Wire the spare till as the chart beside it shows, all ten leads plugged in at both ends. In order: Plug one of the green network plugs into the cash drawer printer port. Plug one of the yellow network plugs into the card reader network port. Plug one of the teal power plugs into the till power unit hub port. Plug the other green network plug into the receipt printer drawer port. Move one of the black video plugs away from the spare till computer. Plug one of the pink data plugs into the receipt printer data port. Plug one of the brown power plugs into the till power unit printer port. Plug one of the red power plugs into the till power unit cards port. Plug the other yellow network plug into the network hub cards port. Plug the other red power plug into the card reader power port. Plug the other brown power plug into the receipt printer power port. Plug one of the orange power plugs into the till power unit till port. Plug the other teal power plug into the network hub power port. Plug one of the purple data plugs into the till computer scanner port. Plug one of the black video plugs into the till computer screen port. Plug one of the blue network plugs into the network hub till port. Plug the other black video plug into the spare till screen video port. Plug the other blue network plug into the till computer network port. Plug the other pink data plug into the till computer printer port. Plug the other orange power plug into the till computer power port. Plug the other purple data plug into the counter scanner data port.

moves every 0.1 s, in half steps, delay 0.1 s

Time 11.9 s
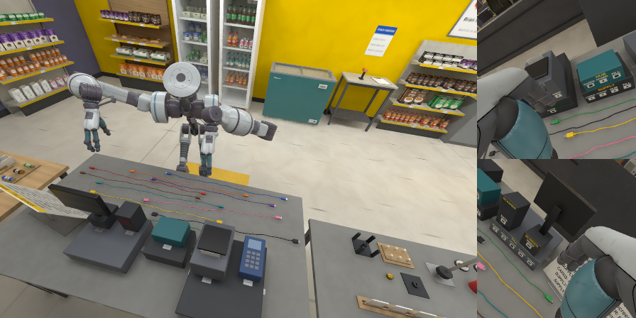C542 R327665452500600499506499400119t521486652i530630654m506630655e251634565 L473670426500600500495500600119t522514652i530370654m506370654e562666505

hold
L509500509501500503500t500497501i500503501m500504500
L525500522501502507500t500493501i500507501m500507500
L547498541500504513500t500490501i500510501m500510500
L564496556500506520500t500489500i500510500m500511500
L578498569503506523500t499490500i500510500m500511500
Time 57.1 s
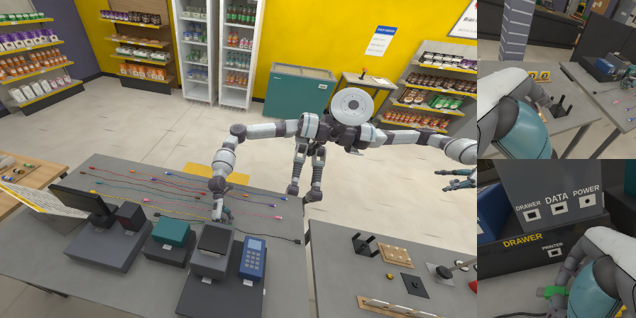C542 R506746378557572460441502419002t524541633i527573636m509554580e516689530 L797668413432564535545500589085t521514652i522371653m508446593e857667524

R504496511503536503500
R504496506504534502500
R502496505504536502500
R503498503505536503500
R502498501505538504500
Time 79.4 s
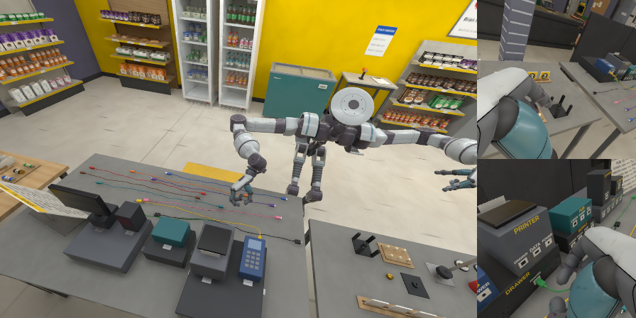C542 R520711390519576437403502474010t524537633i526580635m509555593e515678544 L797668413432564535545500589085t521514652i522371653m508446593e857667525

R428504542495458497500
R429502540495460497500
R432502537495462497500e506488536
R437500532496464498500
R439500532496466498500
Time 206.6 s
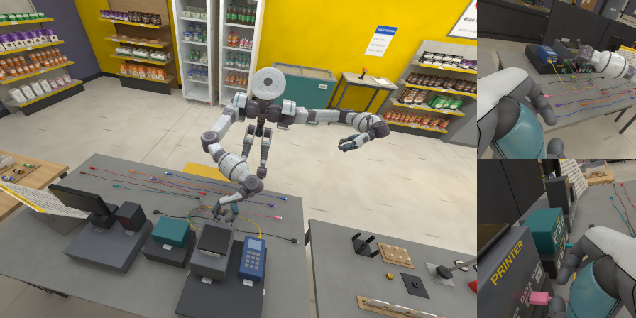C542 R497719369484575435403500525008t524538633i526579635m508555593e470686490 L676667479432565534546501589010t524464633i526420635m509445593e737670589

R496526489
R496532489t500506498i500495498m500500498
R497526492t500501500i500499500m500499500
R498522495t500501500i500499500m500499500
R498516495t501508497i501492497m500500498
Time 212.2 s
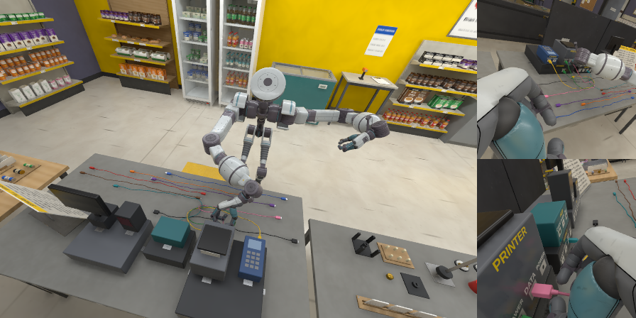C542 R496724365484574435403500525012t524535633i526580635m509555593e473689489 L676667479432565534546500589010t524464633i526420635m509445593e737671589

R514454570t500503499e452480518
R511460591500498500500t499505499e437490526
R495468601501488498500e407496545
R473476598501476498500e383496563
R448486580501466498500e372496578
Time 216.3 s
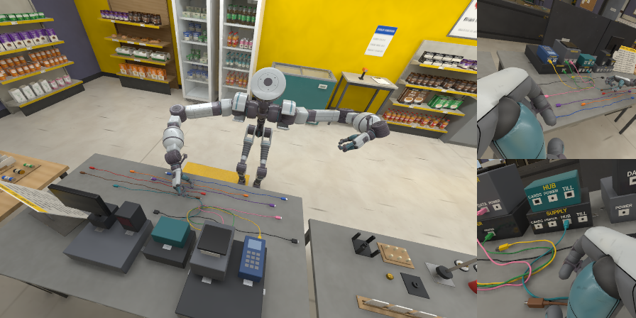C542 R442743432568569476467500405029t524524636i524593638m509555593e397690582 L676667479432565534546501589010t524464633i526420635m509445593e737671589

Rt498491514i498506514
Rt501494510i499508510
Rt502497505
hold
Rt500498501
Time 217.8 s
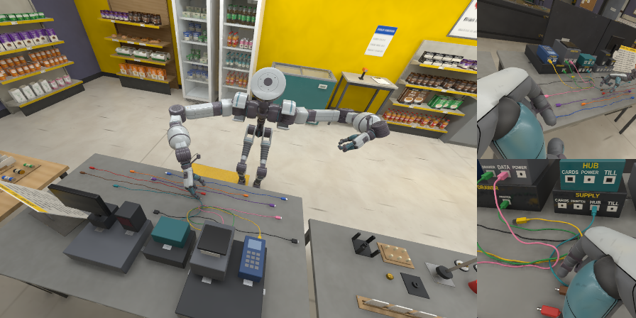C542 R461740434552585504476519405050t522510653i522605655m509555593e400682565 L676667479432565534546500589010t524464633i526420635m509445593e737671589

R535510501514494513500
R519524502507496508500
R508528502
R496524500
R488518497
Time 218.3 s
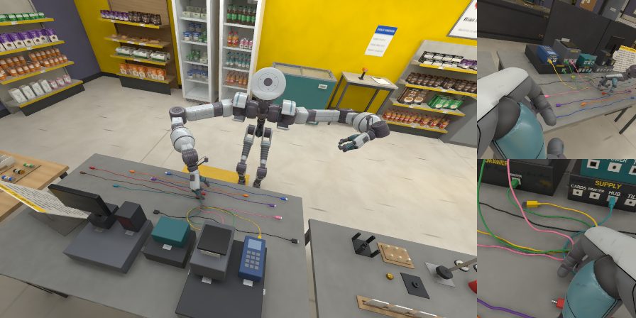C542 R466744434546588512478524406050t522510653i522605655m509555593e402682559 L676667479432565534546501589010t524464633i526420635m509445593e737671589

R481510493
R476504491
R473500492
R471500496
R472500498
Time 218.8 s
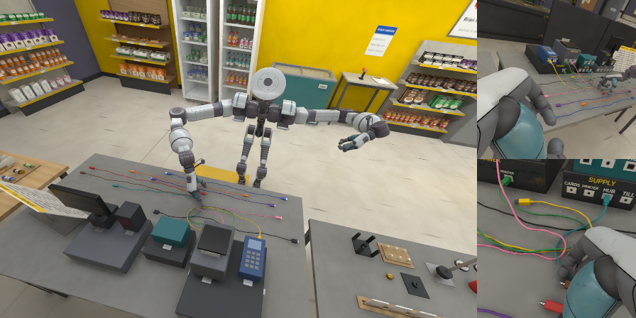C542 R460746433546588512478524406050t522510653i522605655m509555593e402684559 L676667479432565534546501589010t524464633i526420635m509445593e737671589

R470498497
R473498496
R472498494e499494502
R477492494e499492502
R486474496e499490502
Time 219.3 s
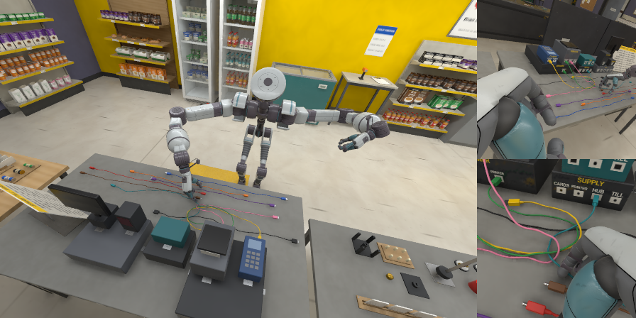C542 R453745432546588512478525406049t522510653i522605655m509555593e402684560 L676667479432565534546501589010t524464633i526420635m509445593e737670589

R496462500e498488504
R498456499e499482497
R500468500
R501484498
R500494500
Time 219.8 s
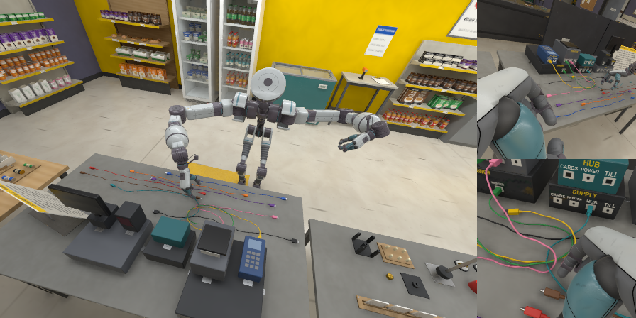C542 R452737432546588512478524406049t522510653i522605655m509555593e401680561 L676667479432565534545501589010t524464633i526420635m509445593e737671589

R500500500
hold
Rt500501500i500498500
R497502501497502497500t500505495i500495494
R492504503494504495500t501510487i501492488
R487508505491506491500t502512481i502491484
R485508504487506490500i503492487
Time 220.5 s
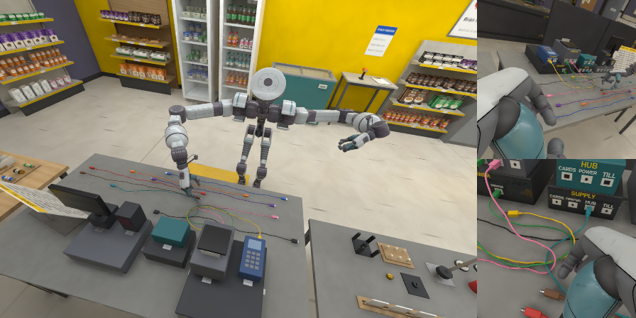C542 R451737432548587510477523405040t522517648i522599648m509555593e401681562 L676667479432565534546501589010t524464633i526420635m509445593e737671589

R480510504484506486500t501507492i502491492
R480512504483508485500t500507498i501491497
R478514505482510483500t500509499i501494499
R478514505482510483500t500507500i500495500
R478514505481510485500t500503500i500496500
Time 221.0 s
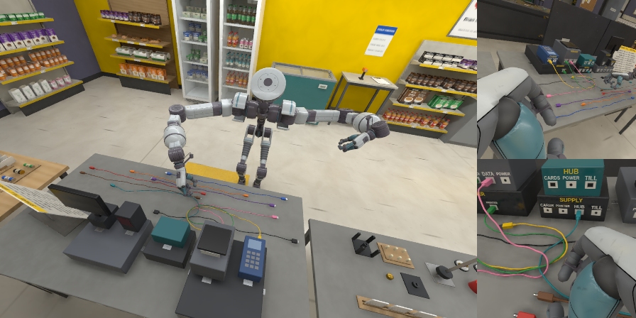C542 R447739432557582495473513404019t524530633i525585635m509555593e398684572 L676667479432565534545501589010t524464633i526420635m509445593e737671589

R480514504483508485500
R483512503484508486500t501500500i500499500
R486510502486506487500t500499500
R488508503489506491500t501502499i501496499m500500499
R489508504493506492500t500500499i500500501m500499500
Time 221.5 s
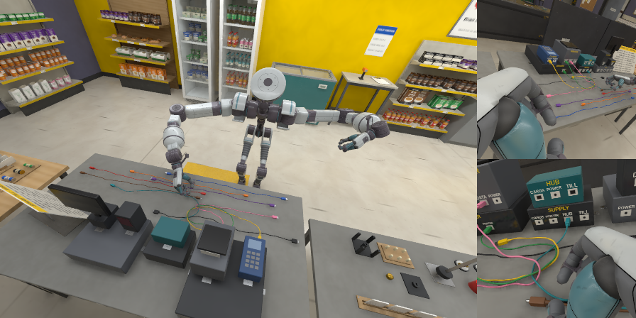C542 R443742432566573480468503405014t524533633i526581635m509555593e397688580 L676667479432565534545501589010t524464633i526420635m509445593e737671589

R495504502495504496500t500502499i500498499
Rt500501501i500502501m500500501
R501500498498500499500t500501501i500501500
hold
R500500500
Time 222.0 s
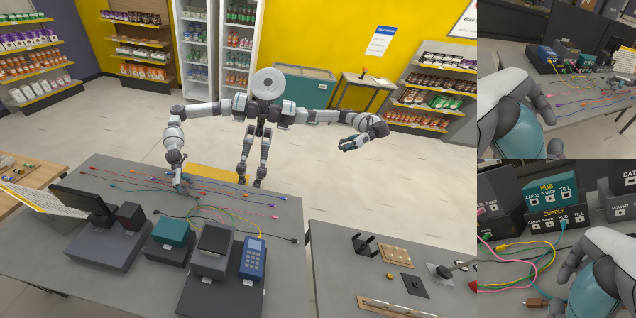C542 R441743432567569475465500406012t524535633i526581635m509554593e397689582 L676667479432565534546501589010t524464633i526420635m509445593e737671589

R507502499
R523510493t500504499i500497499m500500499
R539520487t500501500i500499500
R548526482500502500500t500502499i500498499e506504472
R548528482t500507497i501493497m500500497e506500472
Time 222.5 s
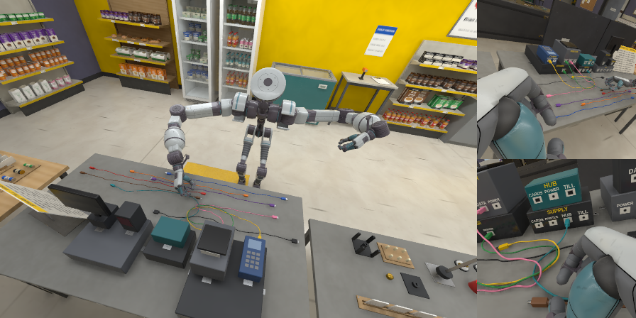C542 R445744431568569475465500406009t524537633i526579635m509554593e397690580 L676667479432565534546501589010t524464633i526420635m509445593e737671589

R542524484t500499500i500500501m500500501
R531522490t500502499i500497499m500500499
R518520499t500497502i499504502m500500502
R508514506t500498501
R504510511
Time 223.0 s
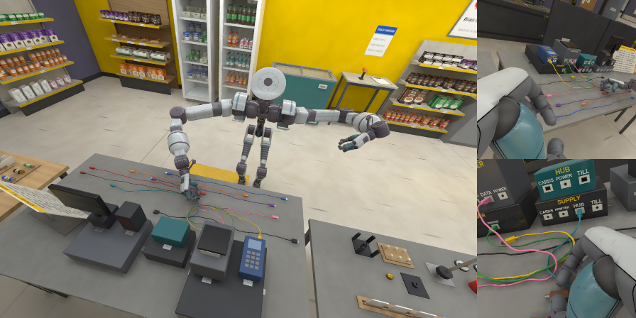C542 R455751428567569474465500406006t524539633i526577635m509554592e398691575 L676667479432565534546500589010t524464633i526420635m509445593e737670589

R502508510
R503510508
R503510503
hold
R500506500t499499501
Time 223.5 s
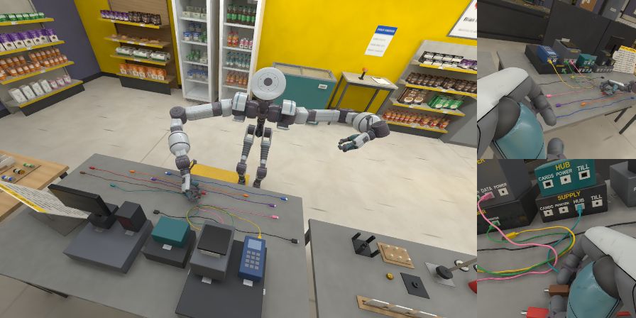C542 R455753430567569474464500407008t525538632i526579635m509554593e398691576 L676667479432565534546501589010t524464633i526420635m509445593e737670589

hold
hold
Rt499501501i500499500
Rt499504501i501495500
hold
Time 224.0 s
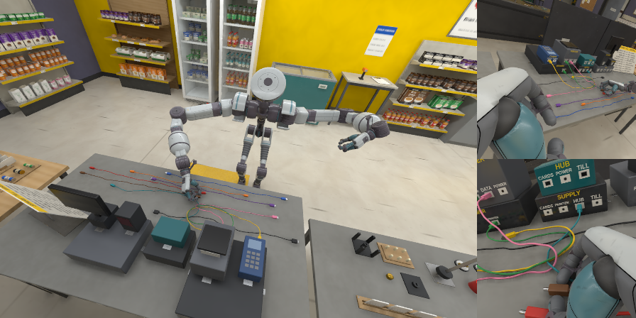C542 R455753430567569474465500406008t525538633i526579635m509554593e398691576 L676667479432565534546501589010t524464633i526420635m509445593e737670589

Rt499503500i500495500
Rt499503500i500495500
Ri500498500
Rt500502499i501496498
Rt501511494i503487493m500500497
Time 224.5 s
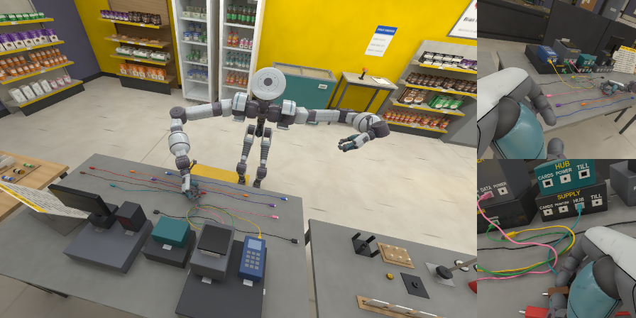C542 R455753430567569474465500407001t525542634i527573636m509554593e398691576 L676667479432565534546501589010t524464633i526420635m509445593e737670589

Rt502520489i504479488m500499496
Rt503523487i505477486m500500496
Ri504478486m500500496
R501486498500502500500i504478486m500500496
R500468496499506502500t503524487i505477486m500500496
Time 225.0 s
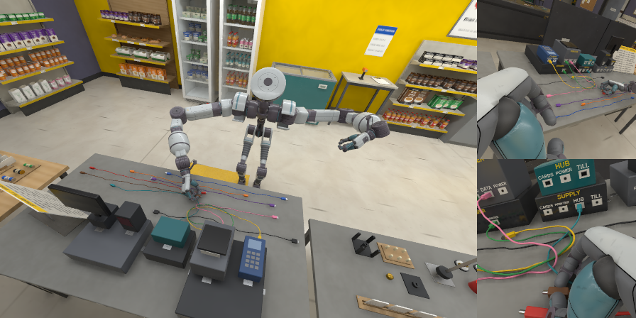C542 R455753430567569474465500406000t525543633i527571635m509554588e398691576 L676667479432565534546501589010t524464633i526420635m509445593e737670589

R499458488500516504500t503523487i505478486m500500496
R498462481502524505500t502519490i504481489m500500496
R499470473501532507500t502515492i503485491m500500496
R495476467500536509500i503486492m500500496
R496478465498540508500t502517491i503483490m500501497e509512471
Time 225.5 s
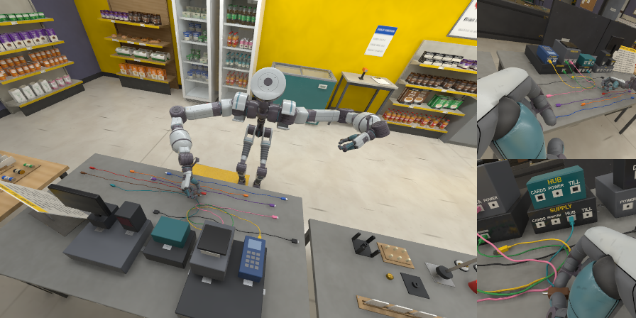C542 R455745426561572465451500413000t524543633i527571636m509554581e398690575 L676667479432565534546501589010t524464633i526420635m509445593e737670589

R496480465498540508500t502519489i504481488
R498482466500540509500t502521488i502479487m500502499
R498486466500540509500t503524486i501478485m500501500
R499488464500542509500
R499492464500542509500
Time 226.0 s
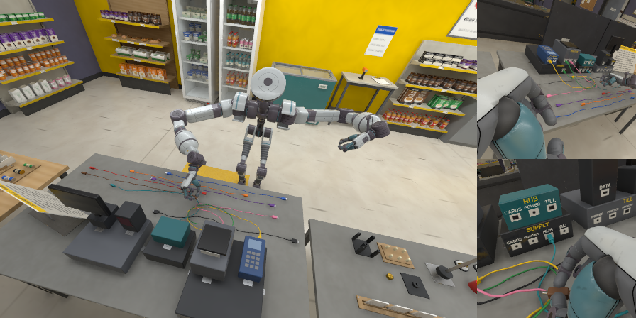C542 R452740417541575448425496434000t524544633i528571636m509556578e401694566 L676667479432565534546501589010t524464633i526420635m509445593e737670589

R501494465502540510500e531514428
R501496465501540512500e535512424
R500494462501540512500e539510421
R500498462502540510500
R500496462502540510500
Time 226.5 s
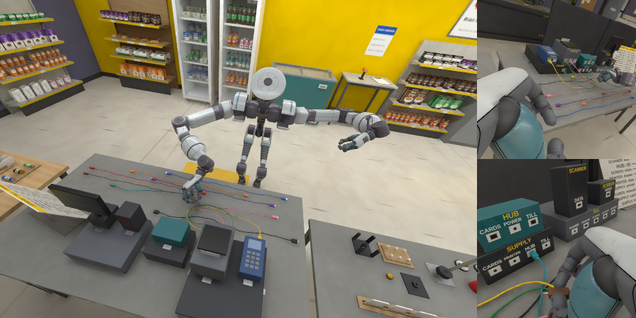C542 R451738408516577438407490464000t523544633i527571636m509556578e408697550 L676667479432565534546500589010t524464633i526420635m509445593e737670589

R501498463502542510500
R500498462502542510500
R501498461502540510500e563504415
R501498461502540510500e566498418
R501496461502540510500
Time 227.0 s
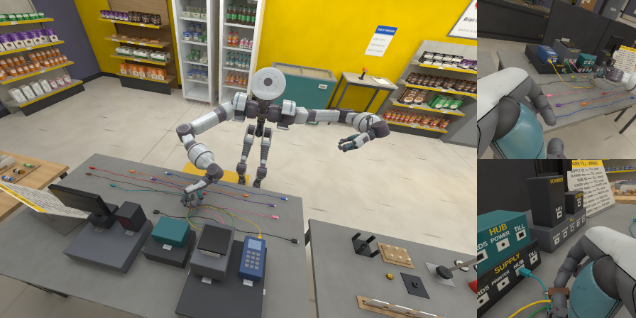C542 R449737399489578438401484497000t523544633i527571636m509556578e422701530 L676667479432565534546500589010t524464633i526420635m509445593e737671589

R499500460502540510500
R498508457502540510500
R497524454503534508500
R497536454502524505500
R496546461501514503500e558512461
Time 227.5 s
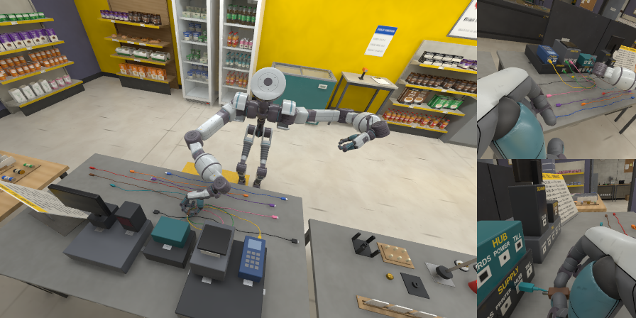C542 R447738388465577446407477528000t523544633i527571636m509556578e441702510 L676667479432565534546500589010t524464633i526420635m509445593e737670589

R495546467
R494534471
R494520471
R497506479
hold
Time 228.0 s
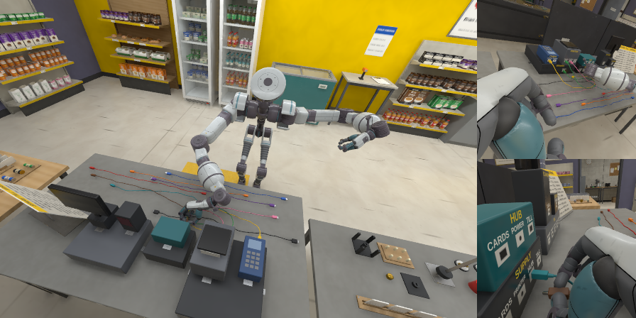C542 R445747380460576449409476534000t523544633i527571636m509556578e452705503 L676667479432565534546500589010t524464633i526420635m509445593e737670589

hold
Rt505519489i503481488m500500499
Rt505515492i503485491m500501497
R499502497497500501500t504511494i501489493m500501498
R500504491493502501500t502511495
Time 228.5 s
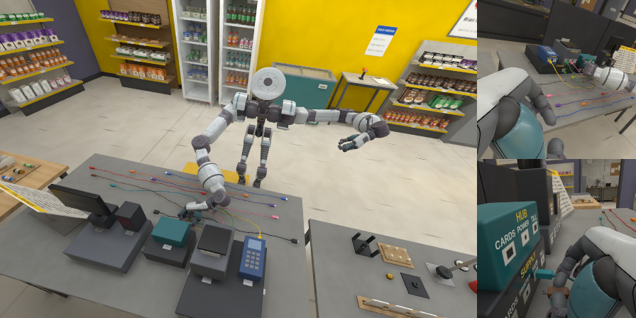C542 R445747379461576449409476534000t525544633i530570636m509556577e452705503 L676667479432565534546501589010t524464633i526420635m509445593e737670589

R500506485490502502500i498489494m500499501
R500504480491502500500
R497500479t502512494i502489494m500499502
R496498480497502501500
R496498485
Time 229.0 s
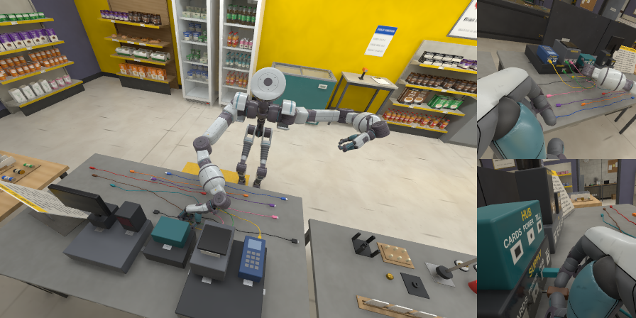C542 R444748375459573445410477536000t526543634i527571636m509556577e456706501 L676667479432565534546501589010t524464633i526420635m509445593e737670589

R500500487
R498500490
R496500494t502514493i502487493
Rt503516492i503485492
Rt504519491i504483490
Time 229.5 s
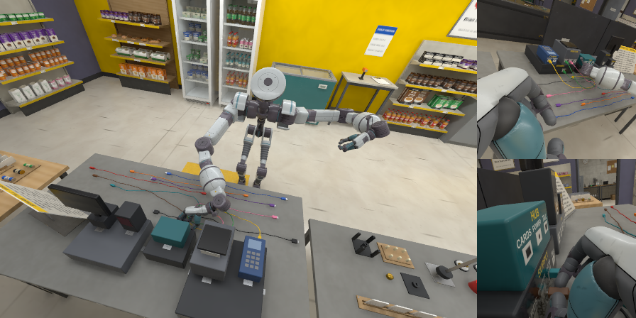C542 R444748372459573445410477537000t525543633i527571636m509556578e459706500 L676667479432565534546501589010t524464633i526420635m509445593e737670589

Rt504521489i504481488
Rt504524486i505478485
R498502495
R498502490
R497502488
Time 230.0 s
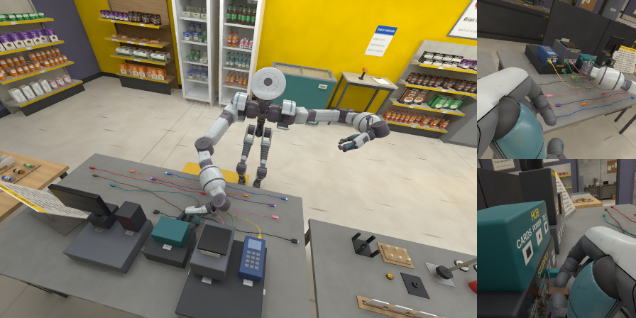C542 R444748372459572445410477537000t524543633i527571636m509556578e459706499 L676667479432565534546501589010t524464633i526420635m509445593e737670589

R498502486e512492492
R499504484e513490491
R498504481
R496506480
R496504480
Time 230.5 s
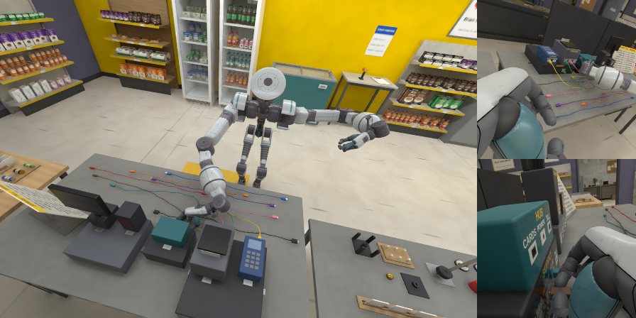C542 R444748370458572445410477537000t522544632i527572636m509556578e460705498 L676667480432565534546501589010t524464633i526420635m509445593e737671589

R498504486
Rt506523488i505476485
R498504490
R498504495
R498504499
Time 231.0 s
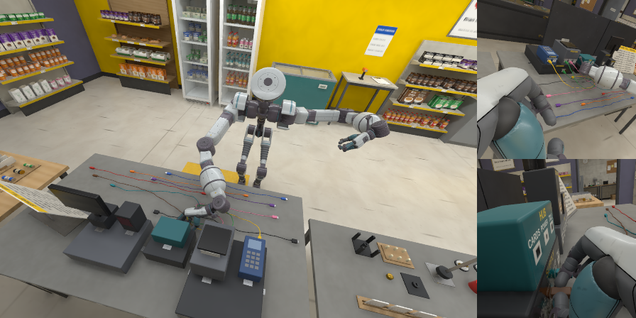C542 R443748369458572445410477537000t521545632i527572636m509556578e462704497 L676667480432565534546501589010t524464633i526420635m509445593e737671589

R498502504
R498502504
Rt506522488i505477485
hold
Rt506523487i505477484
hold
Rt503514493i503485492
R502504501t500503499i500497499
Rt500499500i500501500
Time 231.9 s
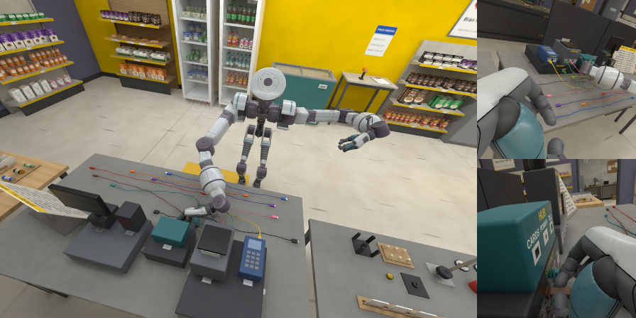C542 R443747370459572445410477537000t522544633i527572636m509556578e461704498 L676667479432565534546501589010t524464633i526420635m509445593e737671589

R502504501
Rt500499500i500501500
Rt500499500i500501500
R502496501t500495500i499504500
R503484503t501494500i499506499m500499506
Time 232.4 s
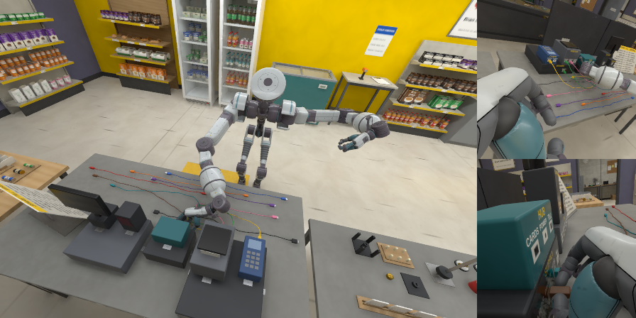C542 R444748370459573445410477537002t522542633i527574637m509556578e461705498 L676667479432565534546501589010t524464633i526420635m509445593e737671589

R507470510t501496500i499505498m500498509
R513458524t502500501i500501499m500499510
R519454546m500500507e453486525
R517456574t501501500m500501505e431488541
R510462593501494498500m500500503e410490558
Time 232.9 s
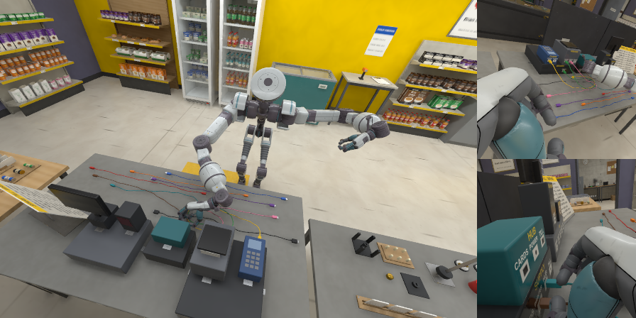C542 R447739377459572445410477537007t524539634i526578635m509554590e455703501 L676667479432565534546501589010t524464633i526420635m509445593e737671589

R503472603502482496500m500500502e392494576
R496478595503472495500e388492590
R492488580503466493500e397492594
R491494562503462493500e410492591
R492500551502460492500e419492590
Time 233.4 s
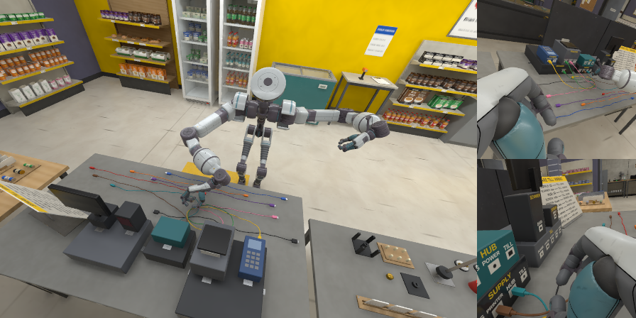C542 R448733399473574438404479518007t524539633i526578635m509554592e430700520 L676667479432565534545501589010t524464633i526420635m509445593e737670589

R492502547502460492500e425490591
R491498544502460492500e431486594
R491498544502458492500e437484594
R491500544502458492500e443484595
R491502544502460492500e447482597
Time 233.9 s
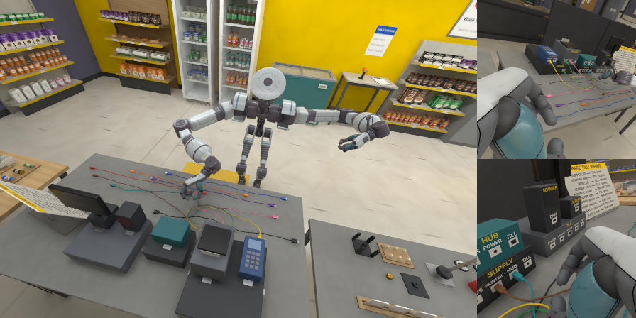C542 R448733410499575434403485484007t524539633i526578635m509554592e412698542 L676667479432565534545501589010t524464633i526420635m509445593e737671589

R490502542502460490500e452480595
R490500542501458489500e456476596
R490500542500458491500
R490500542500458491500
R491500540502458492500
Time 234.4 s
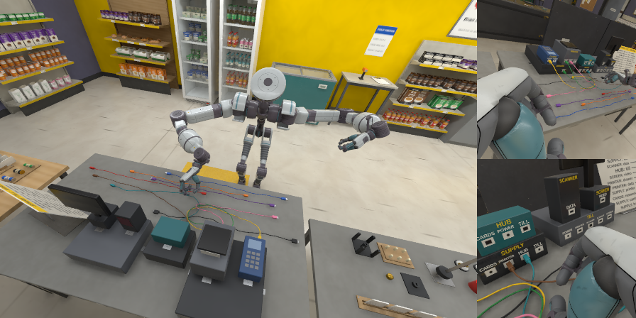C542 R447733422528575440415491449007t524539633i526578635m509554592e400692569 L676667479432565534545501589010t524464633i526420635m509445593e737671589

R491500540502458492500
R491500538502460492500
R491500538500460491500
R491500538500458491500
R491502538500460491500
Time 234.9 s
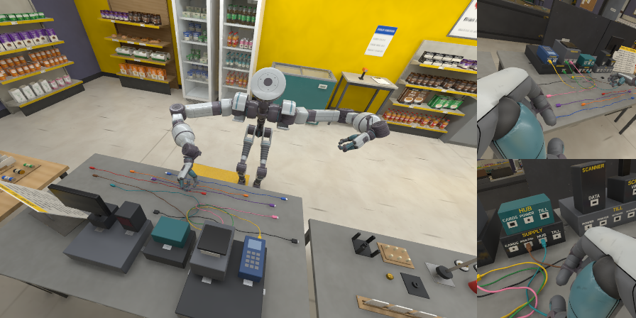C542 R446733431549574453434496425007t524539633i526578635m509554592e397688582 L676667479432565534545501589010t524464633i526420635m509445593e737671589

R492504536502462492500
R498512532502462492500
R504522526502464492500
R511536520499470493500e501502498
R515540511500480496500
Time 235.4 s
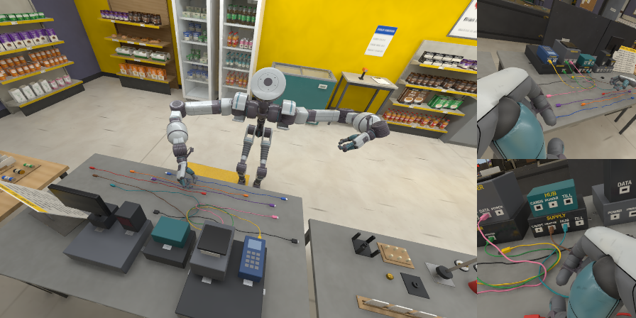C542 R448738440566570474464500407007t524539633i526578635m509554592e395685589 L676667479432565534545501589010t524464633i526420635m509445593e737670589

R514536502499490497500
R512524499
hold
hold
hold
hold
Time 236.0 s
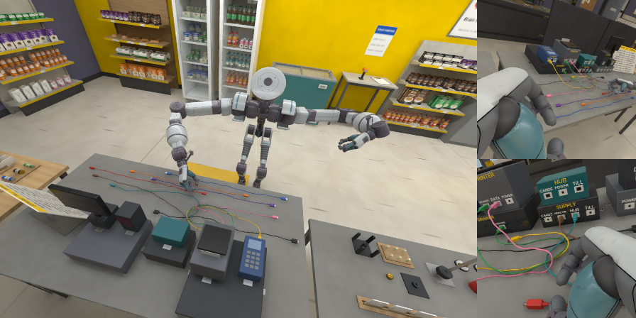C542 R450743441568570477468500405007t524539633i526578635m509554592e396686588 L676667479432565534546501589010t524464633i526420635m509445593e737670589

R516508494t500498500i500501500
R534518489
R549526485
R550528483
R546532486
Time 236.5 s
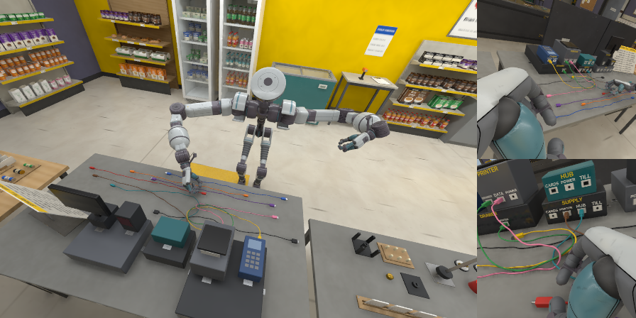C542 R458747438568570477468500405009t524537633i526579635m509554592e397688583 L676667479432565534546500589010t524464633i526420635m509445593e737670589

R533532491
R520528494e504506482
R510524498e502500486
Re501498494
hold
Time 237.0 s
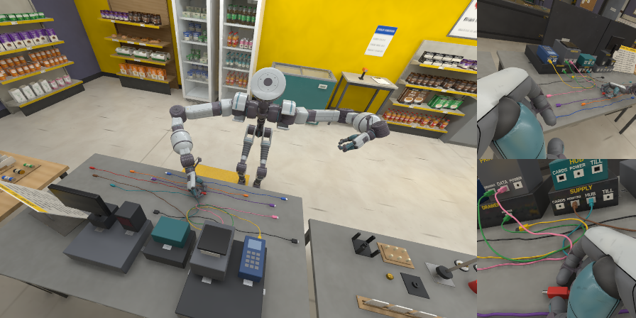C542 R463753436568569477468500405009t524537633i526579635m509554592e397690579 L676667479432565534546501589010t524464633i526420635m509445593e737671589

R500502500
hold
hold
Rt500502501i500498500
Rt500505501i501495500
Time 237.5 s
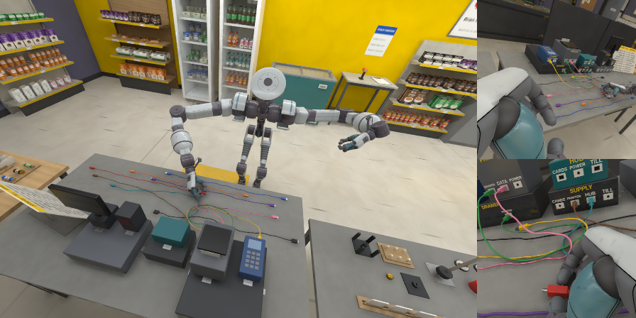C542 R463753436568570477468500405009t524537633i526579635m509554592e397690579 L676667479432565534546501589010t524464633i526420635m509445593e737671589

Rt500505500
Ri501495500
Rt499503500i500495500
Ri500495500
Rt500502499i501496498
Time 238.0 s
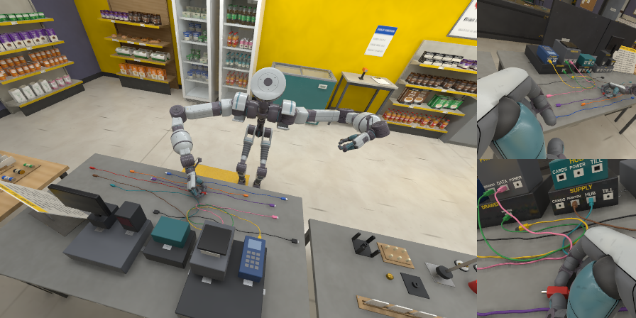C542 R463753436568570477468500405001t524542634i527572636m509554592e397690578 L676667479432565534546501589010t524464633i526420635m509445593e737671589

Rt501512494i502487493m500500497
Rt502521488i504479487m500499496
Rt503524487i505477486m500500496
R501498498m500500496
R502484496500502500500i505477485m500500496
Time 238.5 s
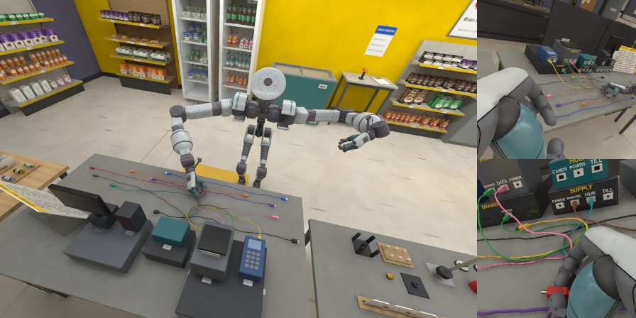C542 R463753436568570477468500405000t525543633i527570636m509554588e397690579 L676667479432565534546501589010t524464633i526420635m509445593e737671589

R501466494500506500500t503525486m500500496
R500458485501514503500m500500496
R498460475499524506500
R501468465500532509500i505476484m500500496
R501474461500538509500
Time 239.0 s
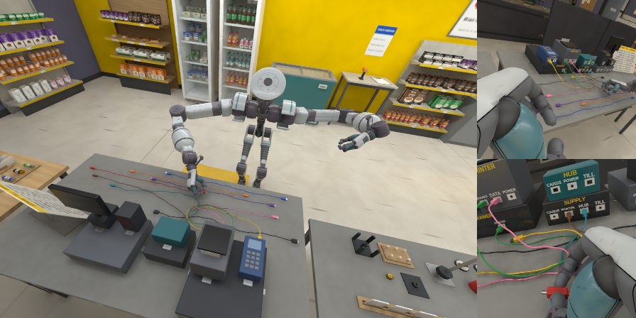C542 R463746433563571469457499410000t525543634i527571636m509554582e397689578 L676667479432565534546501589010t524464633i526420635m509445593e737671589

R500480456500542509500
R499482455498542508500m500502498
R503484455498542508500e520520443
R503484455500542509500
R503486455499542511500
